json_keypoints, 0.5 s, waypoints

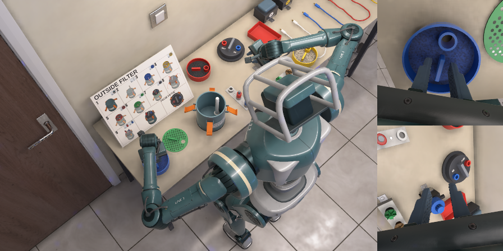R 427 -278 213, 52 -6 -85, 85 2 52, 30. L 394 324 41, -1 1 -100, -34 -94 0, 28. Base. Camera -220 553 1655, 36 -25 -90, -65 -76 -5
{"right": {"points": [364.2, -270.5, 315.1, 405.9, -278.4, 200.2, 448.3, -277.6, 226.3]}, "left": {"points": [394.3, 322.7, 161.1, 385.3, 300.8, 41.0, 401.9, 346.3, 41.3]}, "base": [0.0, 0.0, 0.000]}

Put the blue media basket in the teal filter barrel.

{"right": {"points": [364.2, -270.6, 315.1, 405.9, -278.5, 200.1, 448.3, -277.7, 226.2]}, "left": {"points": [394.2, 322.6, 158.4, 390.2, 313.7, 38.4, 397.2, 333.0, 38.5]}, "base": [0.0, -0.1, 0.000]}
